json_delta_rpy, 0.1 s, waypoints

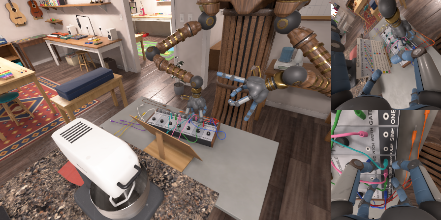R 466 -115 81, 2 2 -100, -80 59 0, 53, tips 0 -36 179, 37 0 179, 0 37 179, -45 0 179. L 560 124 369, 12 -81 -57, -99 -15 0, 44, tips 0 32 163, 146 0 157, 0 -32 163, -145 0 158. Base. Camera 1343 325 879, -62 -51 -59, -58 81 -9

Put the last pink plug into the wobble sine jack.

{"right": {"position": {"x": 0.7, "y": -0.5, "z": 2.8}, "thumb": {"thumb_x": 0.0, "thumb_y": 0.3, "thumb_z": 0.0}, "index": {"index_x": -0.8, "index_y": 0.1, "index_z": 0.2}, "middle": {"middle_x": 0.0, "middle_y": -1.3, "middle_z": -0.3}, "ring": {"ring_x": 2.8, "ring_y": 0.0, "ring_z": 1.2}}, "left": {"position": {"x": -0.1, "y": -0.7, "z": -0.1}, "rotation": {"roll": 0.3, "pitch": -0.3, "yaw": -0.2}, "grip": 0.23, "thumb": {"thumb_x": 0.0, "thumb_y": -0.1, "thumb_z": 0.0}, "index": {"index_x": -0.1, "index_y": 0.0, "index_z": 0.1}, "middle": {"middle_x": 0.0, "middle_y": -0.4, "middle_z": 0.3}, "ring": {"ring_x": -0.1, "ring_y": 0.0, "ring_z": 0.1}}, "base": {"forward": -0.2, "left": 0.3, "turn_left": 0.0}}
